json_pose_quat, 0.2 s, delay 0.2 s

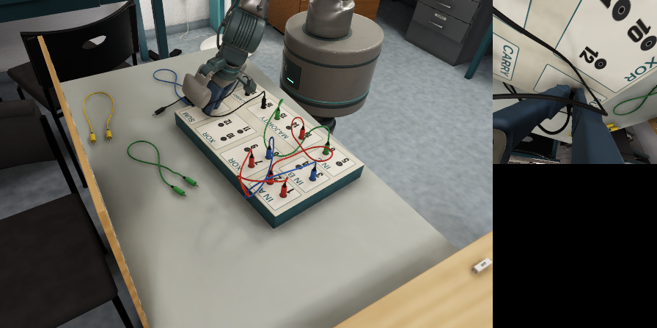R 546 273 823, 28 -27 -92, 82 56 8, 10. Base. Camera 759 1055 1402, -28 -66 -70, -93 36 3
{"arm": {"position": [0.546, 0.273, 0.823], "rotation": [0.192, 0.466, 0.862, -0.055], "gripper": 0.010}, "base": [0.000, 0.000, 0.000]}

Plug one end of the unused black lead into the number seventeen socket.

{"arm": {"position": [0.547, 0.274, 0.826], "rotation": [0.193, 0.466, 0.862, -0.056], "gripper": 0.025}}
